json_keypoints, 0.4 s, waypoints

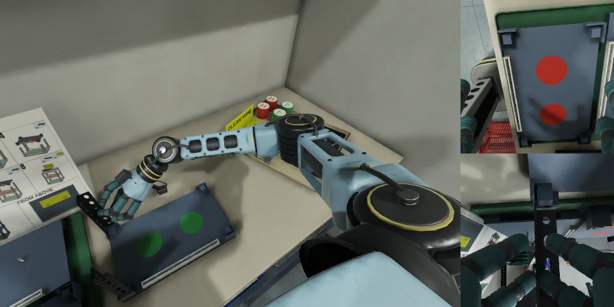R 514 19 959, 11 84 -53, -99 15 3, 14, tips 19 -15 131, 19 15 131, -19 7 128, -19 -7 129. L 333 399 1056, -1 -9 -100, 99 -17 0, 112, tips 19 66 131, 19 -66 131, -19 -66 131, -19 66 131. Base. Head -39 46. Camera 116 -49 1445, 54 -44 -72, -63 -78 0
{"right": {"points": [501.4, -82.2, 1022.4, 531.1, 16.4, 958.5, 497.7, 21.4, 959.6], "thumb": [18.6, -14.9, 131.3], "index": [18.6, 15.0, 130.9], "middle": [-18.6, 6.9, 128.5], "ring": [-18.6, -6.9, 128.8]}, "left": {"points": [334.6, 409.2, 1175.7, 397.7, 387.6, 1056.1, 268.0, 410.3, 1056.1], "thumb": [18.6, 66.1, 131.0], "index": [18.6, -66.1, 131.0], "middle": [-18.6, -66.1, 131.0], "ring": [-18.6, 66.1, 131.0]}, "base": [0.0, 0.0, 0.000], "head": [-0.682, 0.804]}

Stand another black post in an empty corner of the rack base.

{"right": {"points": [499.9, -84.4, 1010.6, 530.3, 14.7, 947.8, 497.1, 19.9, 948.9], "thumb": [18.6, -15.0, 130.7], "index": [18.6, 15.4, 130.8], "middle": [-18.6, -4.5, 122.7], "ring": [-18.6, 4.5, 123.0]}, "left": {"points": [334.6, 409.3, 1175.7, 397.6, 387.7, 1056.1, 267.9, 410.4, 1056.1]}}
